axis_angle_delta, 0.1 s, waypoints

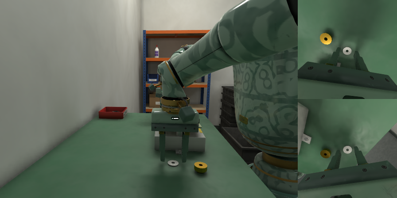R 411 -261 23, -1 0 -100, 66 -75 0, 42. L 436 208 24, 0 0 -100, 100 -7 0, 42. Base. Camera 499 654 249, 0 -99 -17, -100 0 0

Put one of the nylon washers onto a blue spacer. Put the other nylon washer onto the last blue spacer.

right position: -0.1 -0.1 -1.0
left position: -0.1 -0.1 -1.0
base: 0.0 0.0 0.0
